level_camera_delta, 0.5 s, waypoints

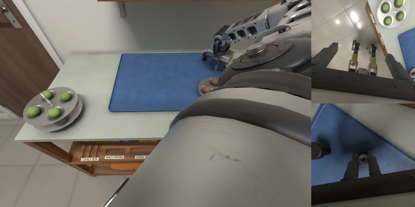R 336 450 615, 28 91 31, 73 0 -68, 20. L -395 47 106, 0 100 0, 63 0 78, 110. Base. Head -51 52. Camera 481, 0 79 62, 100 0 0

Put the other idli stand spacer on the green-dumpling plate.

R493466495500500500480 B500500500 E499500
